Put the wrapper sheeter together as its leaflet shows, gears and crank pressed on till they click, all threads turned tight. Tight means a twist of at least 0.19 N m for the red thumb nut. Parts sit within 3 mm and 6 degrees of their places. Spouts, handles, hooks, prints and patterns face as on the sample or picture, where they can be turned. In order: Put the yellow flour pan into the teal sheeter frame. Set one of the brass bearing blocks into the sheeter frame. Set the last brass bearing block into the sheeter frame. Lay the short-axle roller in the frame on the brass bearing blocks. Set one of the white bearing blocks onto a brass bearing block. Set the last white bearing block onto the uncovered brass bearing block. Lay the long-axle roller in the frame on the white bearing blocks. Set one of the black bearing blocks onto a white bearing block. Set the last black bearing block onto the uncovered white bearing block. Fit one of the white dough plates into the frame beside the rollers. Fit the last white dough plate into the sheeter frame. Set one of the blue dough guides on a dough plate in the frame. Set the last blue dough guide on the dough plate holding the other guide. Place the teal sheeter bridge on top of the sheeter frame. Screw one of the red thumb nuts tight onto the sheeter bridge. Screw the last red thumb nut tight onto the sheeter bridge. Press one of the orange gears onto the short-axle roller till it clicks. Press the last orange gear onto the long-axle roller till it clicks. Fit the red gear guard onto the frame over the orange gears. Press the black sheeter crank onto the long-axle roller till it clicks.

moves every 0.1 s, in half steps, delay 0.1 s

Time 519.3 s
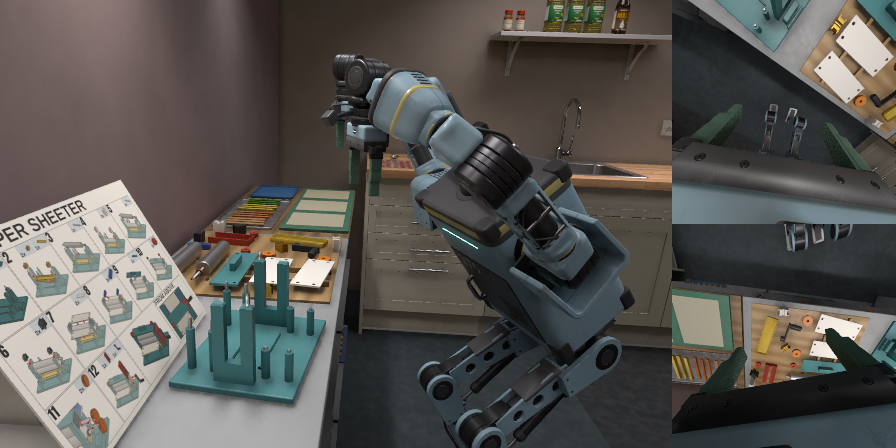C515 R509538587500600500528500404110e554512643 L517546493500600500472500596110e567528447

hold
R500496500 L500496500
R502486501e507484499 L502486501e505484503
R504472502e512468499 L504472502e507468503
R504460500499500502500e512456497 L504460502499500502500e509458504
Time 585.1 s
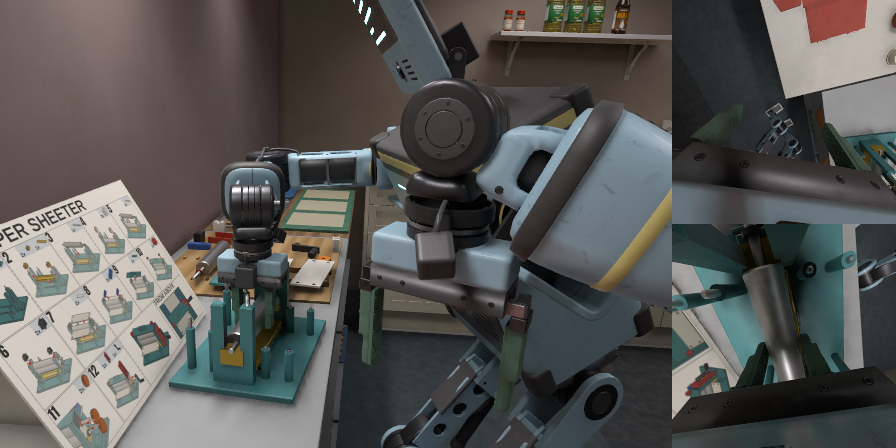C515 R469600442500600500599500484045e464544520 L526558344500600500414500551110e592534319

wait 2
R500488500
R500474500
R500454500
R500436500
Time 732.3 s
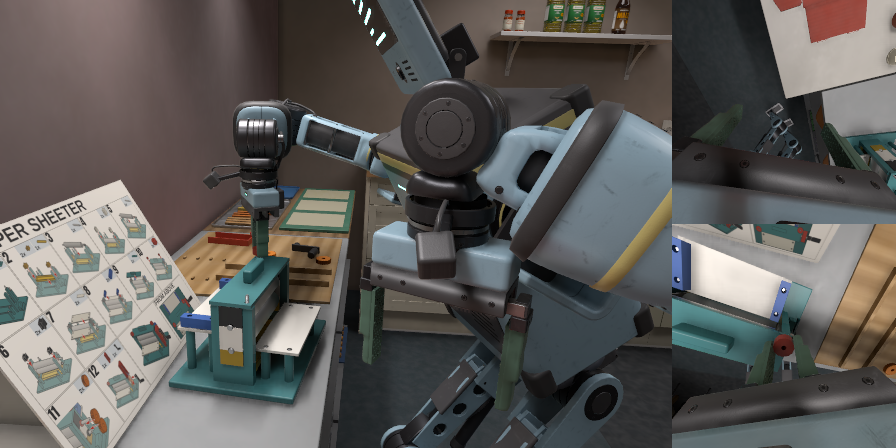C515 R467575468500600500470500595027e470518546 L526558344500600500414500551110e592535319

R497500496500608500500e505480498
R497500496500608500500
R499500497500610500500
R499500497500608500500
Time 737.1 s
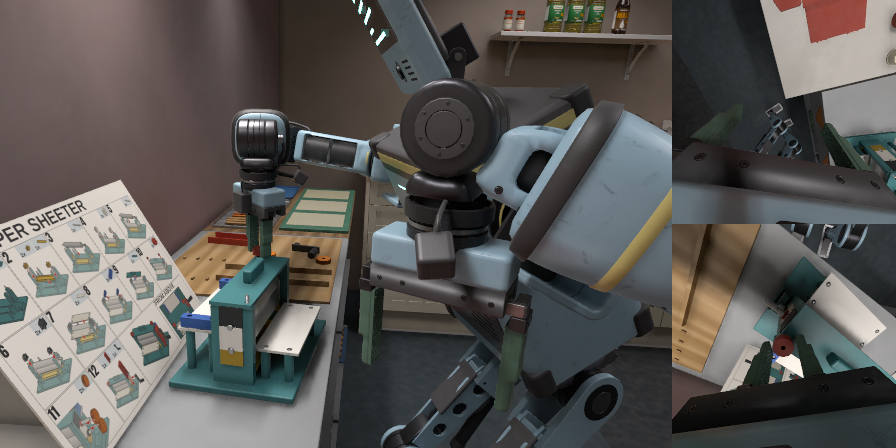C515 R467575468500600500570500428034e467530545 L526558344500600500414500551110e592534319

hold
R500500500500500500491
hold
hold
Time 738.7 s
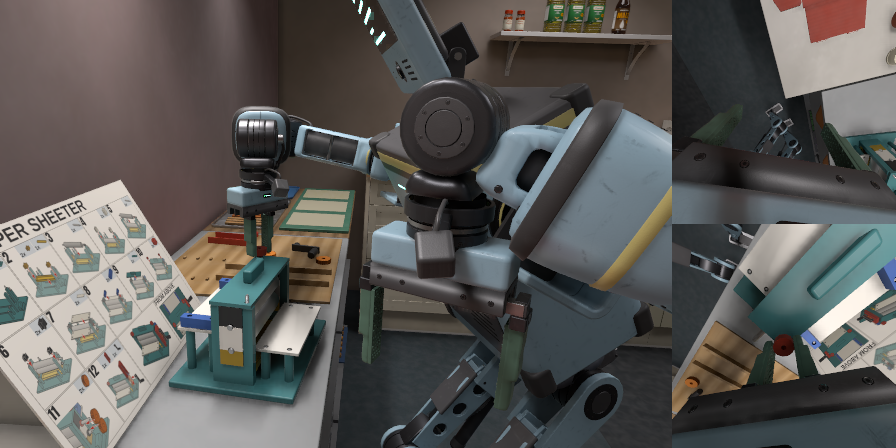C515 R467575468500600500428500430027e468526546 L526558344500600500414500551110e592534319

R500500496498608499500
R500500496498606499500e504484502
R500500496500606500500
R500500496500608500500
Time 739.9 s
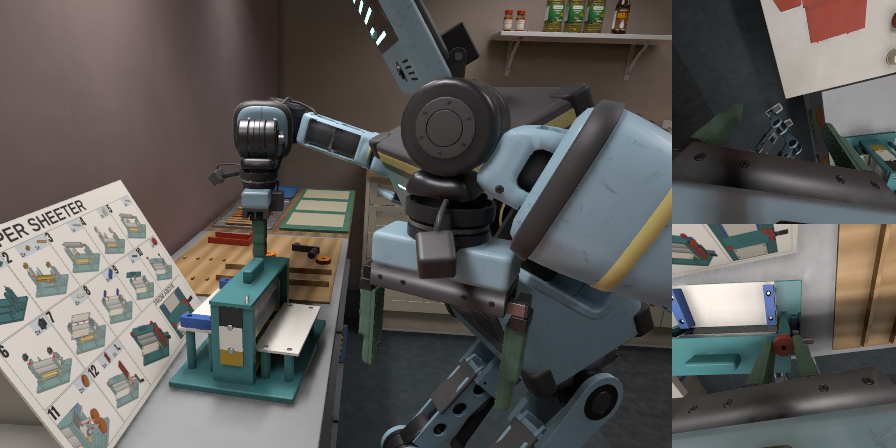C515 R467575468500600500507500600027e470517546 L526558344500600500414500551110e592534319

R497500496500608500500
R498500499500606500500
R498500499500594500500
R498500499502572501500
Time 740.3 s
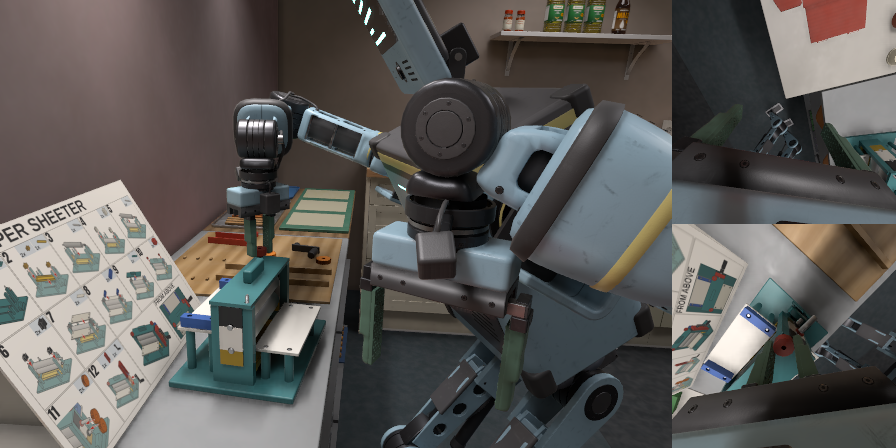C515 R467575468500600499577500564027e471513546 L526558344500600500414500551110e592534319

R498500499502544501500
R498500499500518500500
hold
hold
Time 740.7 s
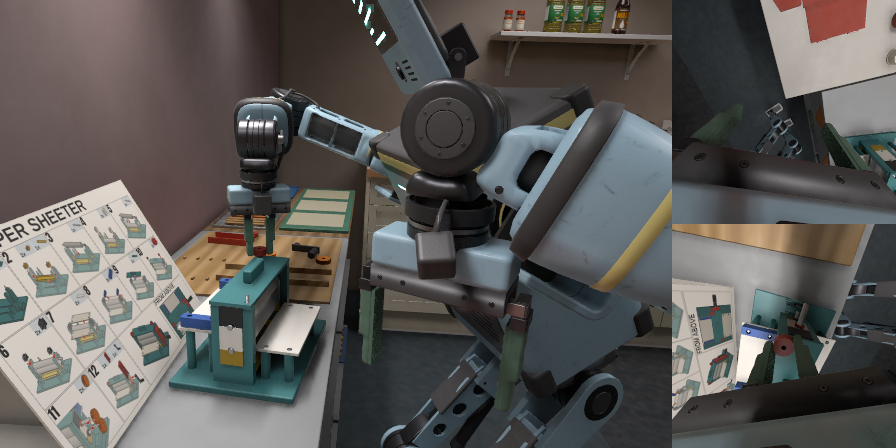C515 R467575468500600499595500532026e471512545 L526558344500600500414500551110e592534319

R500500500500500500507
hold
hold
hold
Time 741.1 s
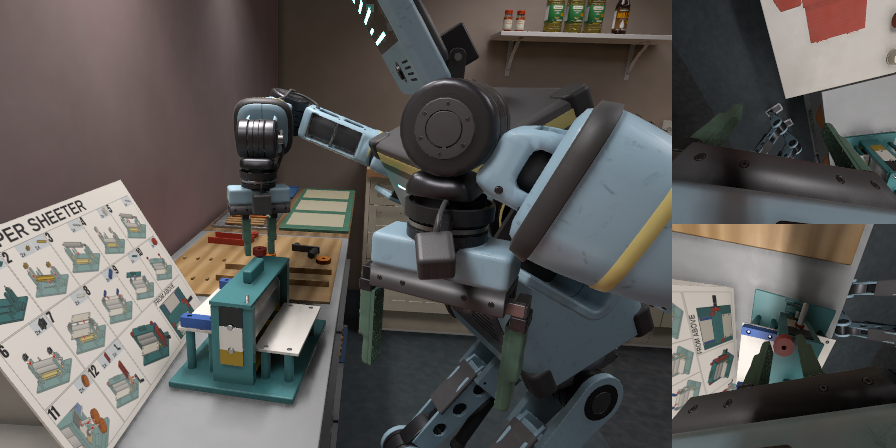C515 R467575468500600499595500532033e471512545 L526558344500600500414500551110e592534319

R500500500500494500500
R500500500500474500500
R500500500500450500500e499502497
R500500500500424500500
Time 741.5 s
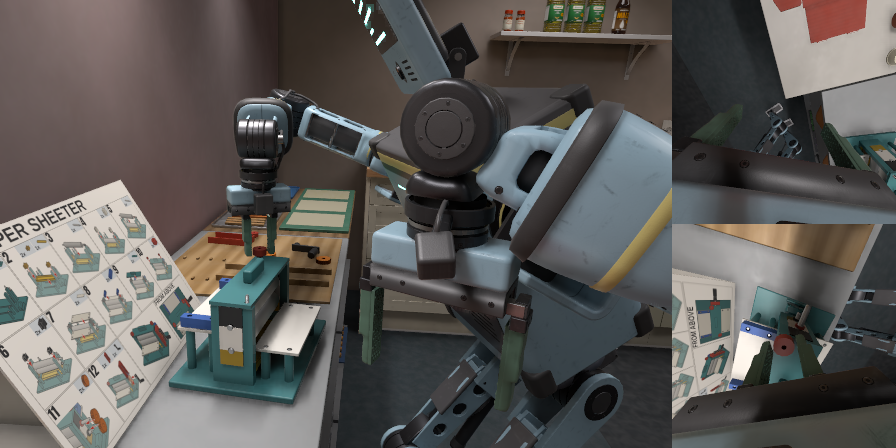C515 R467575468500600499587500550033e471512545 L526558344500600500414500551110e592534319

R500500500500404500500
R500500500500394500500
R500500500500392500500e496514500
R500500500499392502500
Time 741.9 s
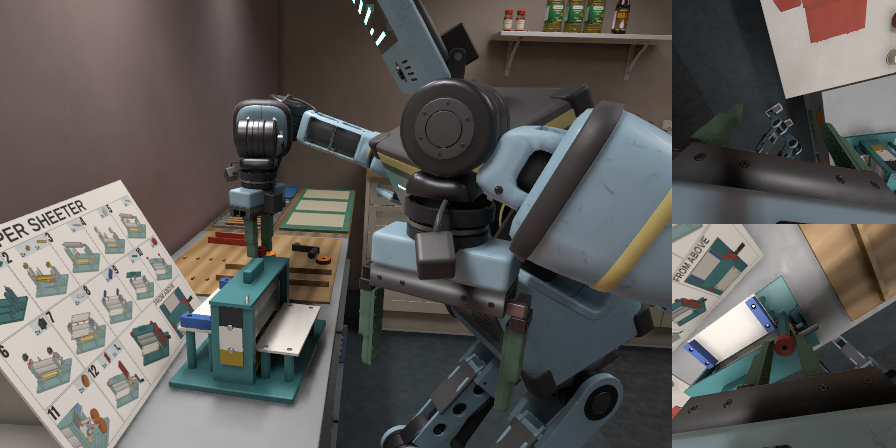C515 R467575468500600500529500596033e470516545 L526558344500600500414500551110e592534319

R498500499497394501500
R500502500500394500500e496514503
R500502500500392500500
R500500500500392500500
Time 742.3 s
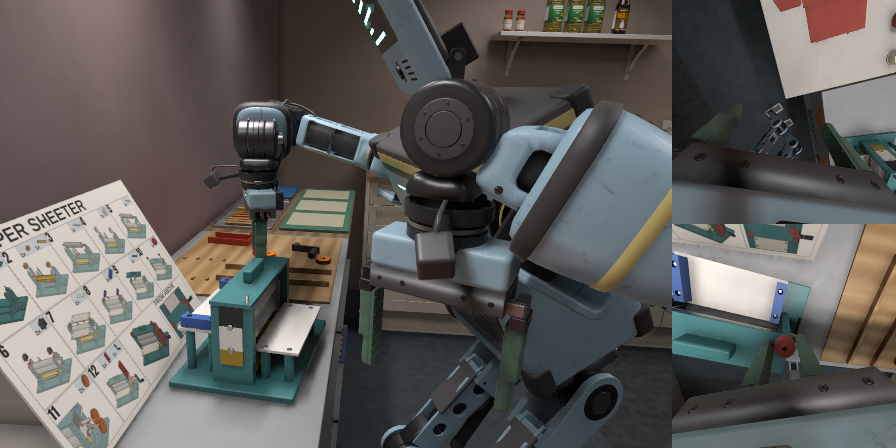C515 R467575468500600500451500587033e469519546 L526558344500600500414500551110e592534319

R500500500500394500500e497512501
R500500500500392500500
R500500500500392500500
R500500500498394499500e498510499
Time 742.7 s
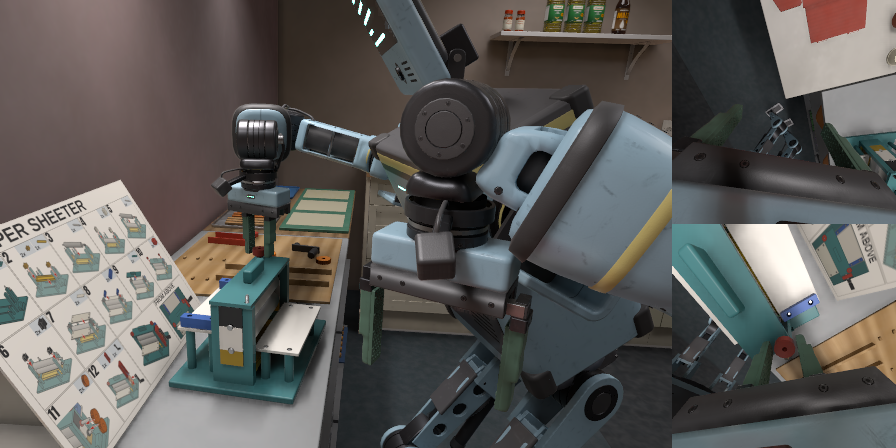C515 R467575468500600500406500534033e469521546 L526558344500600500414500551110e591535319

R500500500498392499500
R500500500500392500500
R500500500500392500500
R500500500499394502500e499506502
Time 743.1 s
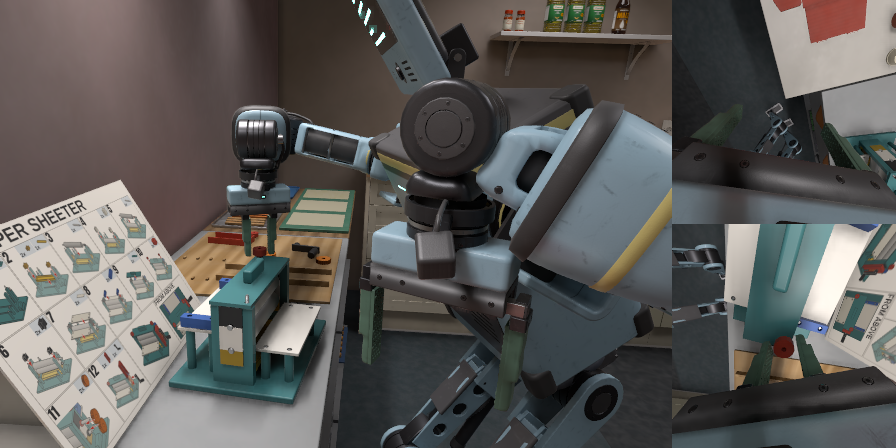C515 R467575468500600500410500456033e468524546 L526558344500600500414500551110e591535319

R500500500499394502500
R500500500500392500500
R500502500501392498500
R500500500500392500500e498510499
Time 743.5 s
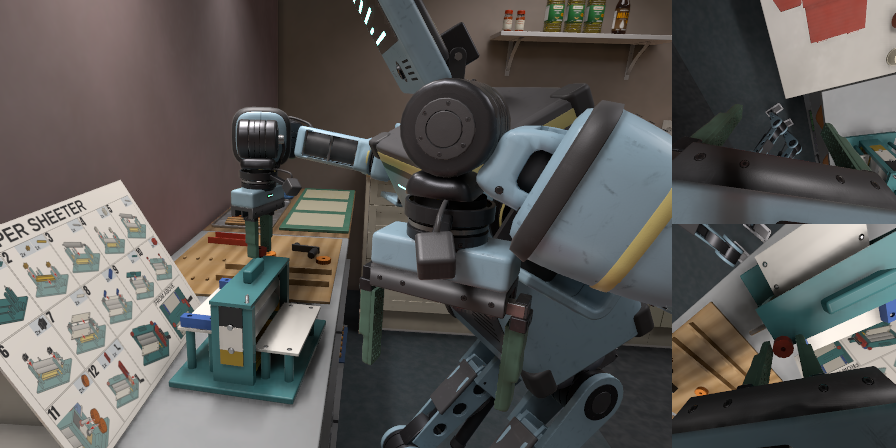C515 R467575468500600500469500405033e468527545 L526558344500600500414500551110e592534319

R500500500500392500500
R500498500500394500500
R500500500500398500500e499506502
R500502500500416500500
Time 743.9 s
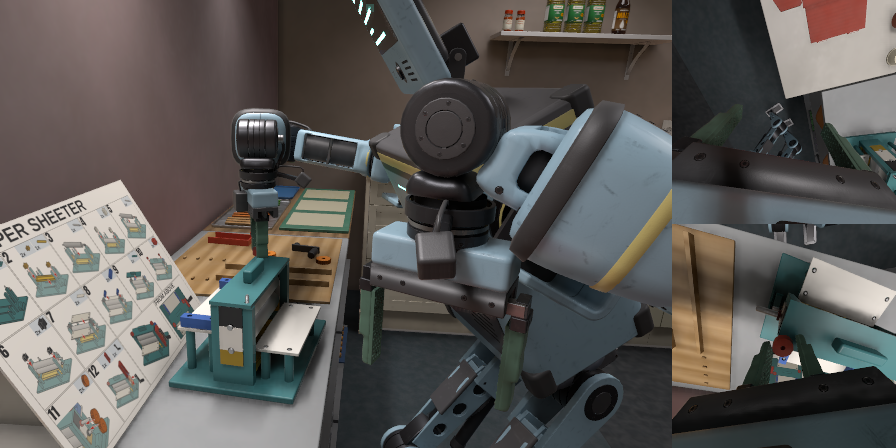C515 R467575468500600500554500416033e467530545 L526558344500600500414500551110e592534319

R500500500500442500500
R500500500500470500500
hold
hold
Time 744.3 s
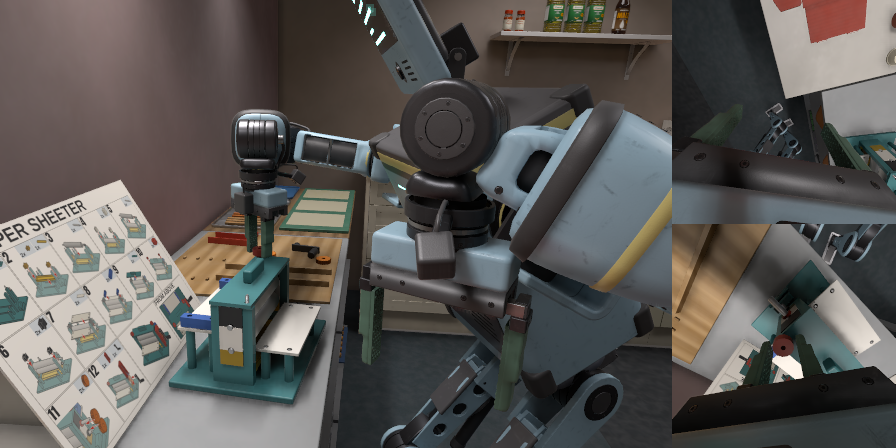C515 R467575468500600500575500434033e467530545 L526558344500600500414500551110e592534319

R500500500500500500491
hold
hold
R500500500500502500497
R500500500500506500500
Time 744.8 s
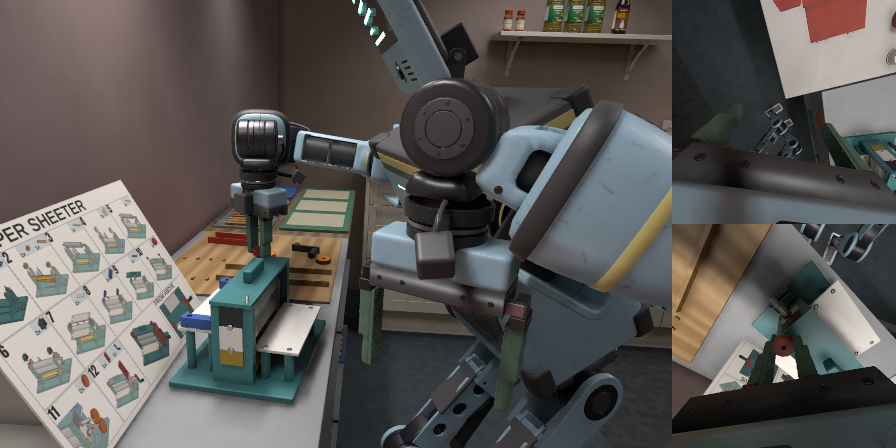C515 R467575468500600500575500434025e467530545 L526558344500600500414500551110e592534319

R500500500500524500496
R501500498500546500509
R501500498500572500500e501492503
R501500498500592500500
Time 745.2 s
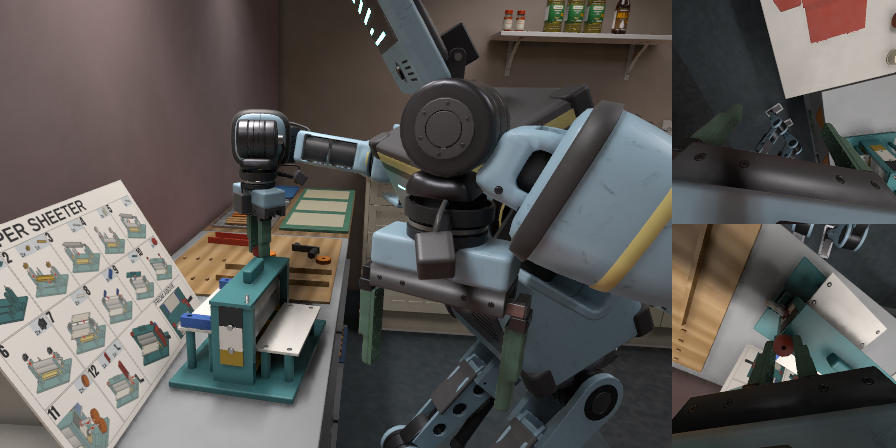C515 R467575468500600500557500418025e467529545 L526558344500600500414500551110e592534319

R501500498500600500500
R501500498500602500500e502486501
R501500498500602500500
R501500498500602500500
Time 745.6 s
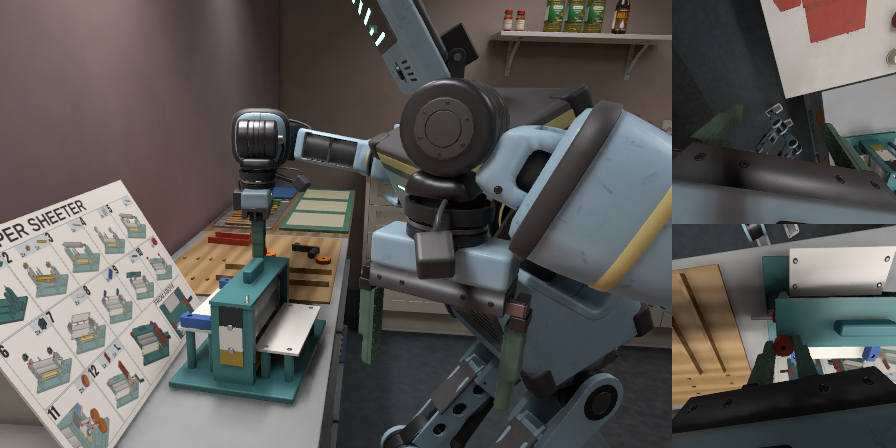C515 R467575468500600500495500400026e468528545 L526558344500600500414500551110e592535319

R502500496498602499500
R502500496498602499500e500488500
R502500496500602500500
R502500496500602500500
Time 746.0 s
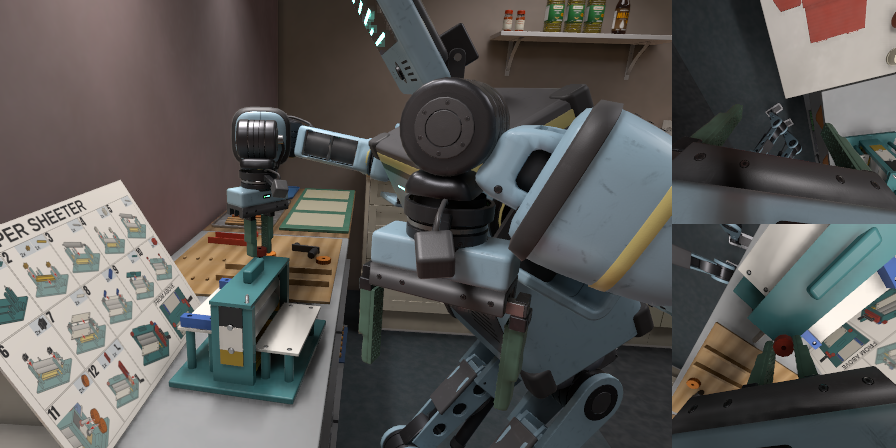C515 R467575468500600500427500431025e468526546 L526558344500600500414500551110e592534319

R500500496500602500500e503486504
R500500496498602499500
R500500496500602500500
R499500497500602500500
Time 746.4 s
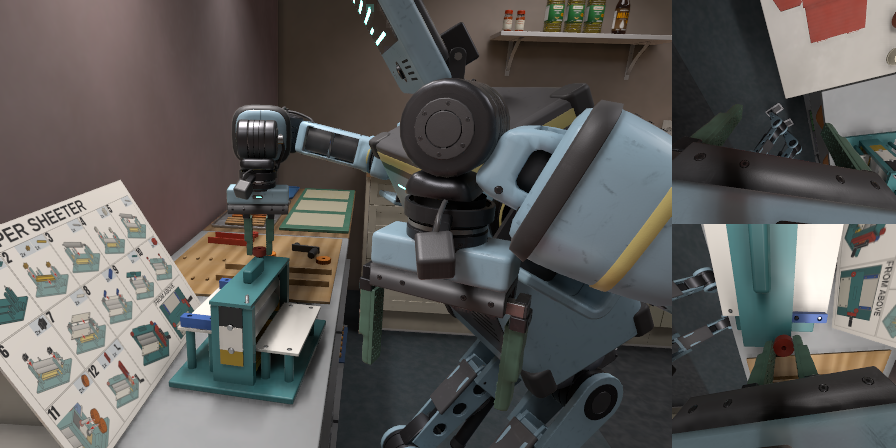C515 R467575468500600500400500500026e468523546 L526558344500600500414500551110e592534319

R499500497500604500507e504484502
R502500501500600500500
R502500501500582500500
R502500501501562498500
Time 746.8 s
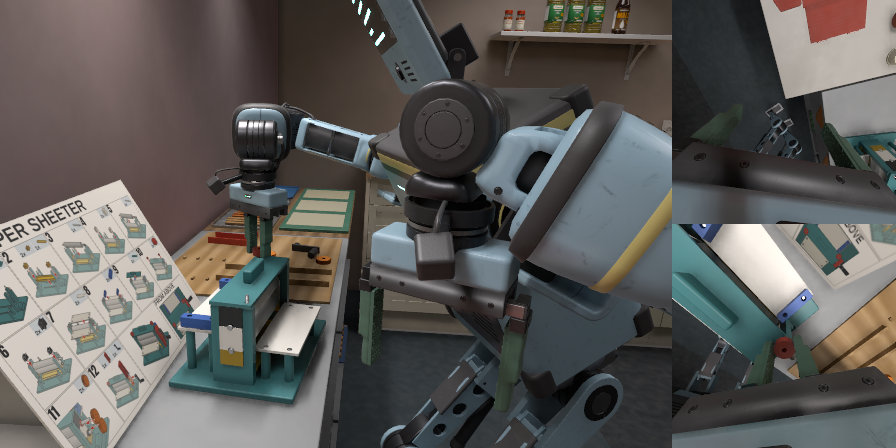C515 R467575468499600499427500568027e469520546 L526558344500600500414500551110e592535319

R503500499501552498500
R503500499500552500500
R503500499500554500500e503488499
R503500499500548500500
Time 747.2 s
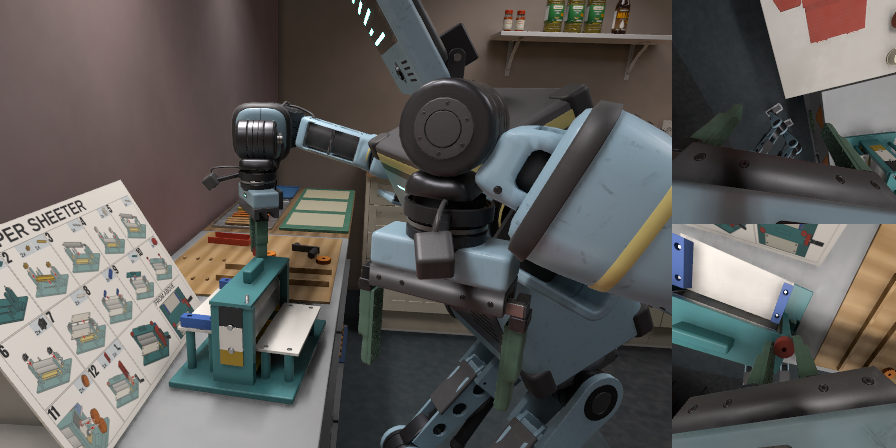C515 R467575468500600500461500592027e469519546 L526558344500600500414500551110e591535319

R503500499498530499500
hold
hold
R501500498500514500500
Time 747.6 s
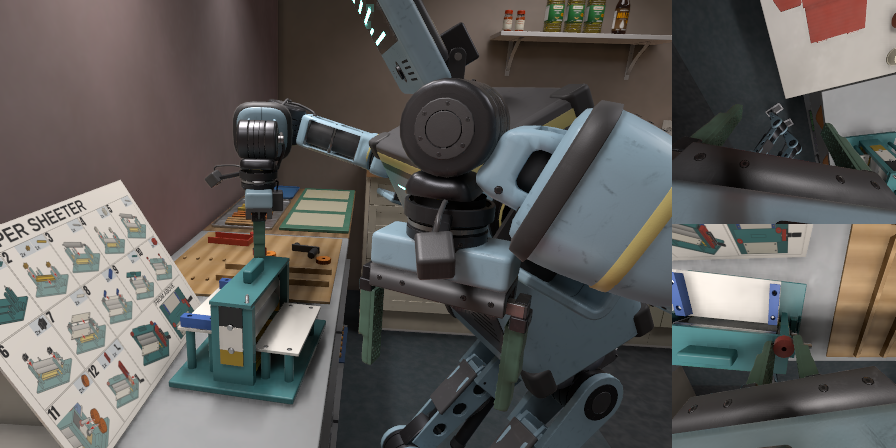C515 R467575468500600499483501599027e470518546 L526558344500600500414500551110e592534319

R501500498500524500500
R501500498500518500500
hold
hold
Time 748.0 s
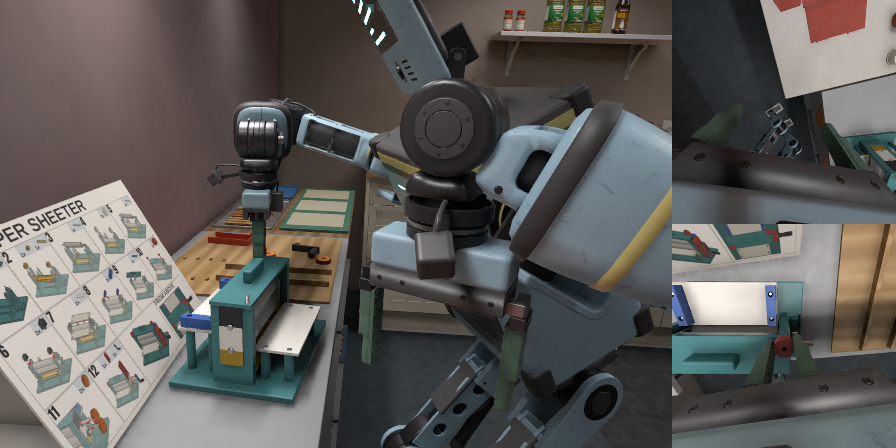C515 R467575468499600500494500600027e470518546 L526558344500600500414500551110e592534319

R501500498500500500492
hold
hold
R501500498498500499504
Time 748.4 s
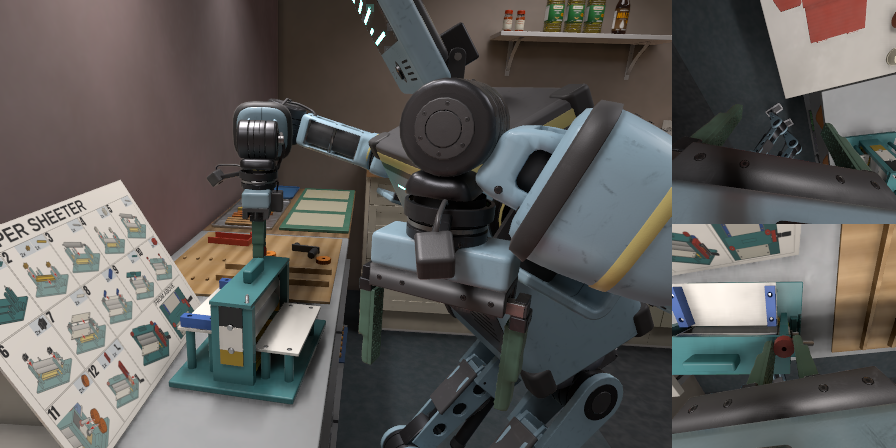C515 R467575468499600500494500600026e470518546 L526558344500600500414500551110e592534319

R501500498498504499500
R501500498501520498500
R501500498501536498500
R501500498500528500500
hold
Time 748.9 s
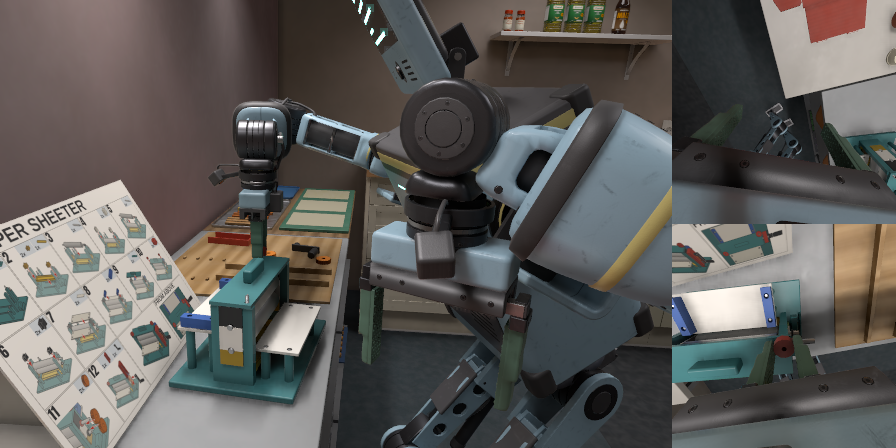C515 R467575468500600500507500600026e470517546 L526558344500600500414500551110e592534319

hold
R501500498498502499490
hold
R501500498498506499500
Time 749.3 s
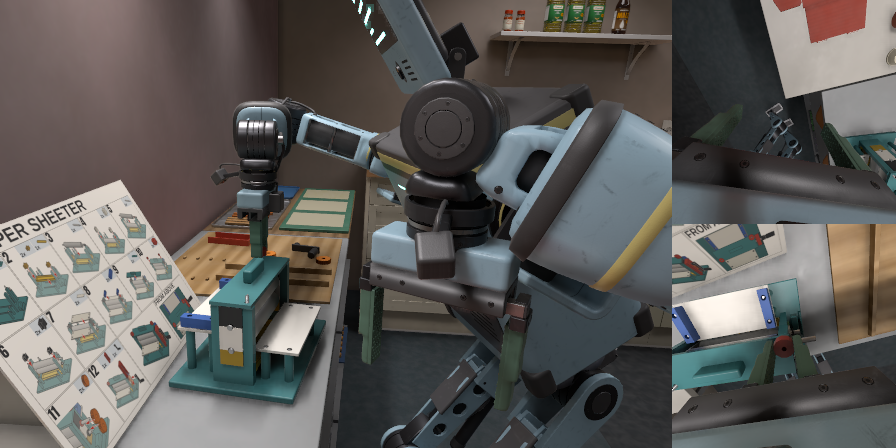C515 R467575468500600500513500599025e470517546 L526558344500600500414500551110e592534319

R501500498500534500500
R499500497500558500500e504486497
R499500497500546500500
hold
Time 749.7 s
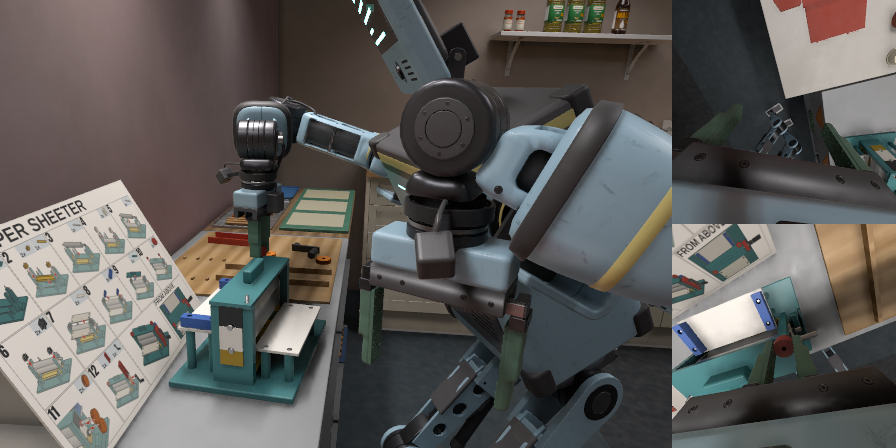C515 R467575468500600500533500594025e470516546 L526558344500600500414500551110e592534319

hold
hold
R499500497500504500510
hold
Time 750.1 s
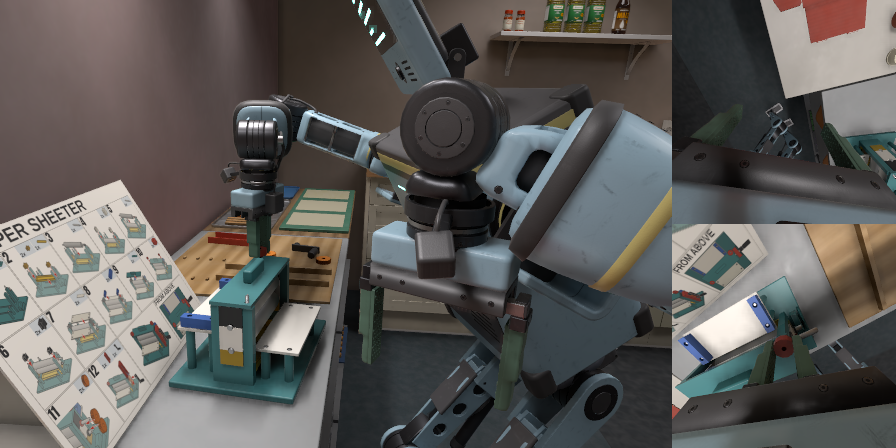C515 R467575468500600500541500591030e470515545 L526558344500600500414500551110e592535319

R501500498
hold
hold
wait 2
R499492502
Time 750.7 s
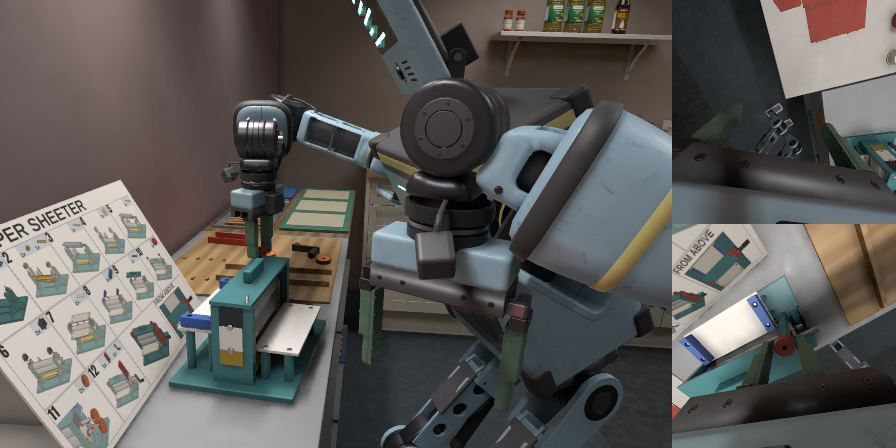C515 R467575468500600500542500591035e470515545 L526558344500600500414500551110e592535319

R497484505500500500508
R495476520500496500500
R493472539500492500500
R488478563500488500500
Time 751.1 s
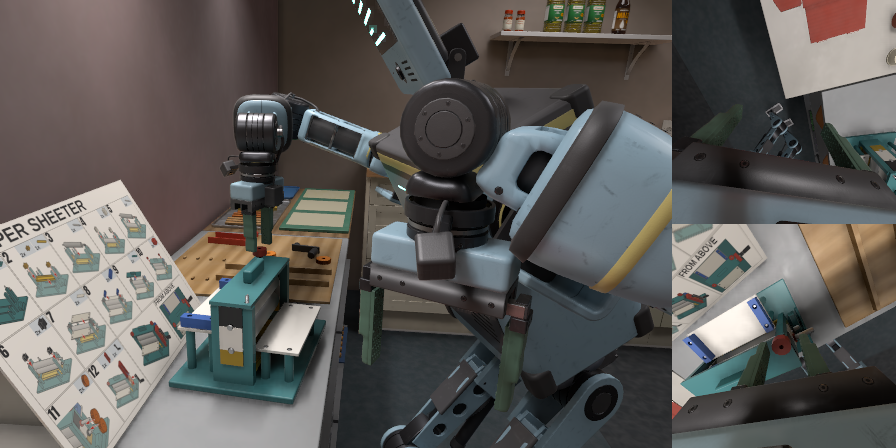C515 R466571472500600500539500592043e472514550 L526558344500600500414500551110e592535319

R484488581498484499500
R481500593500480500500
R481512597500480500500e542520584
R481522597500480500500
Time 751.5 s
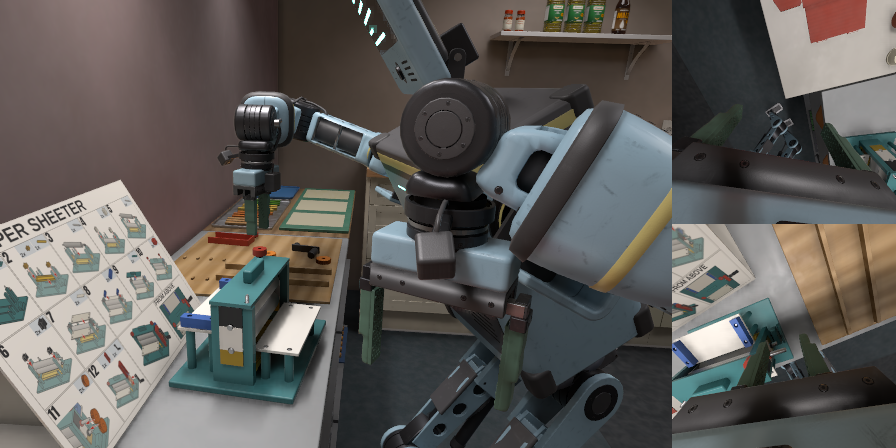C515 R463570489500600499528501596043e477517563 L526558344500600500414500551110e592535319

R483526598500480500500
R482530600502478501500
R480530599502478501500
R480530599500480500500
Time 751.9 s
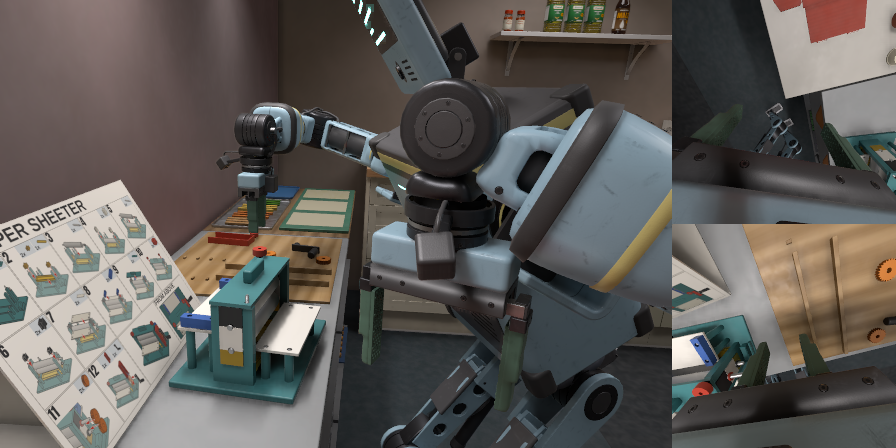C515 R459576511500600499512501599043e488524580 L526558344500600500414500551110e592534319

R480530599500480500500
R480528599500480500500
R481528597500478500500
R481528597502478501500
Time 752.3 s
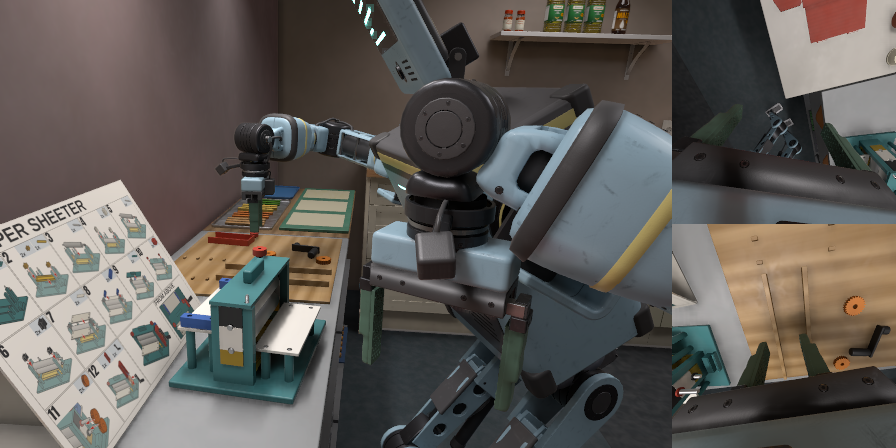C515 R454583535500600499495501600043e504533594 L526558344500600500414500551110e592534319

R480530599502480501500
R480530599500480500500
R480530599500478500500
R481528597500478500500
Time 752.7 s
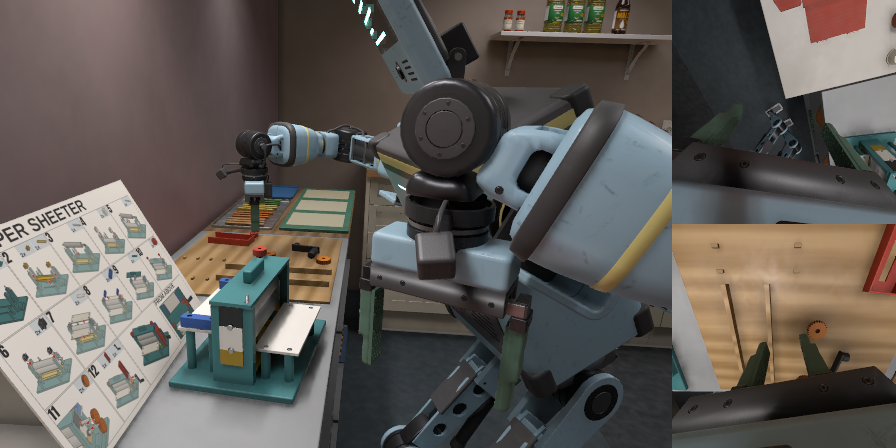C515 R450589554500600499481501598043e512536599 L526558344500600500414500551110e592534319

R480528599502478501500
R480528599502480501500
R480528599500480500500
R480530599500478500500
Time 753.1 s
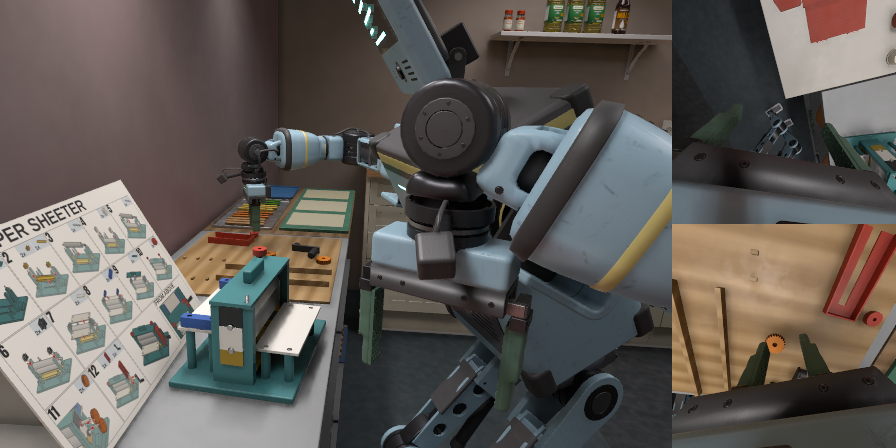C515 R445596578501600499464501593043e519539602 L526558344500600500414500551110e592534319

R480530599501478503500
R478528598501478503500
R479528596500480500500
R481526586500482500500
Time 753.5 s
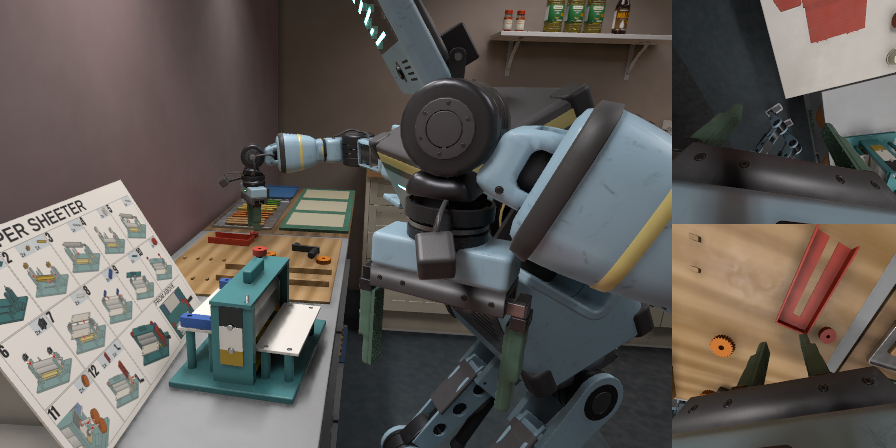C515 R441601597500600499451501587043e519539602 L526558344500600500414500551110e592534319

R485522575502484501500
R489516552502488501500e483496494
R492508531502492501500e486496496
R496502514e492498498
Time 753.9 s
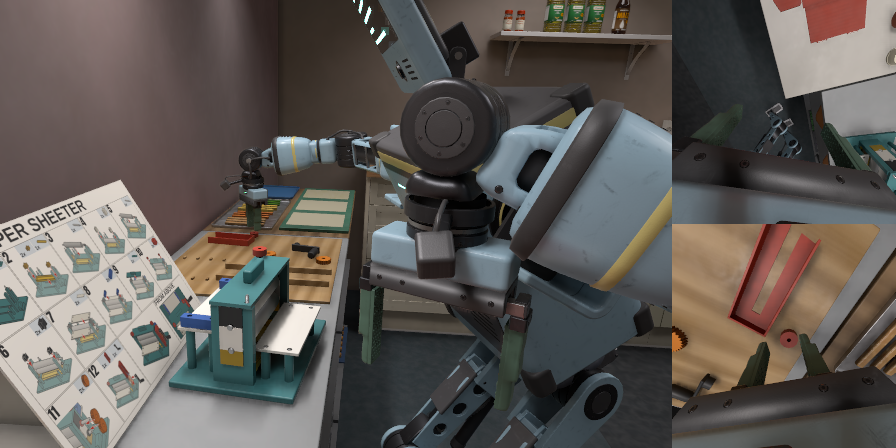C515 R438606612501600500443501582043e514539600 L526558344500600500414500551110e592534319

R500502504e497500501
Re499500502
hold
hold
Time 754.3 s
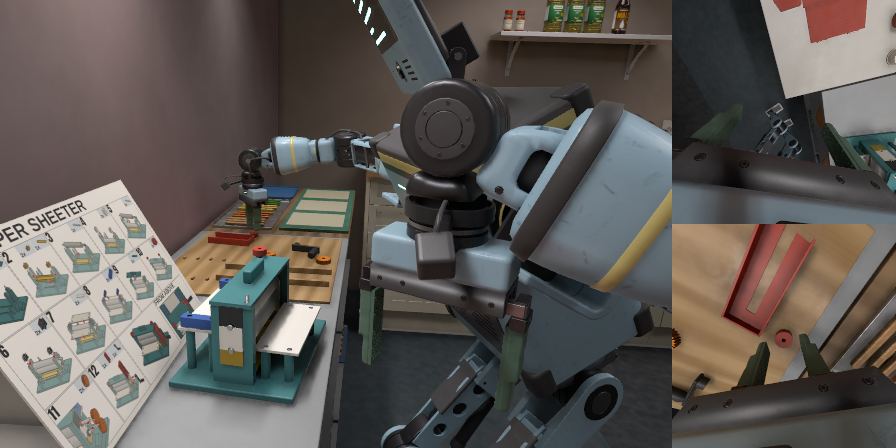C515 R438606613500600500442500581043e513539599 L526558344500600500414500551110e592534319

R500506500
R502512501
R502520501
R502524501499500502500
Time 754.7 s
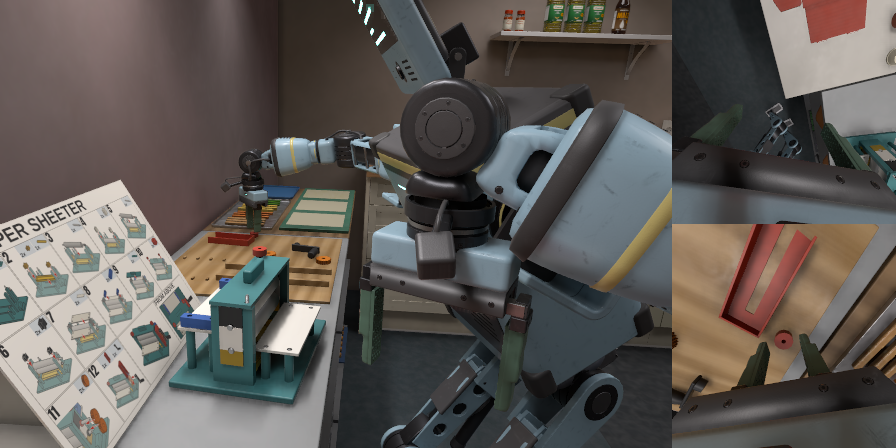C515 R438608613500600501442500581043e513539599 L526558344500600500414500551110e592534319

R502522501
R502516501
hold
hold
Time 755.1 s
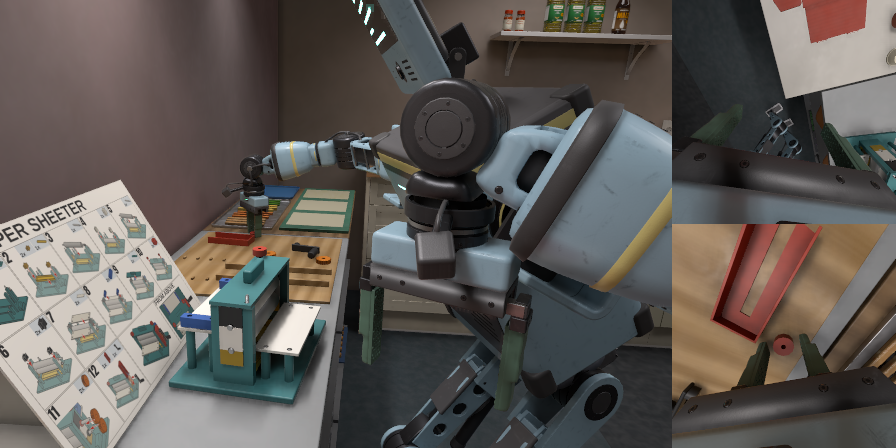C515 R438612613500600500442500581043e513540599 L526558344500600500414500551110e592534319

R500500500500500500479
hold
hold
hold
